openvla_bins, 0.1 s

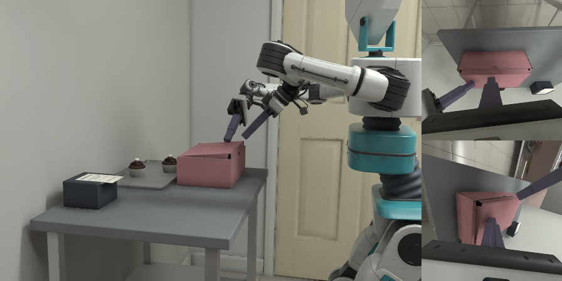R 62 -8 1773, -35 76 -55, -16 -63 -76, 0. L 122 -20 1671, -66 70 28, -15 25 -96, 0. Base. Camera 418, 1 -99 -17

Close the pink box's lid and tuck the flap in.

128 133 129 128 128 128 0 127 122 126 138 118 124 60 128 128 128
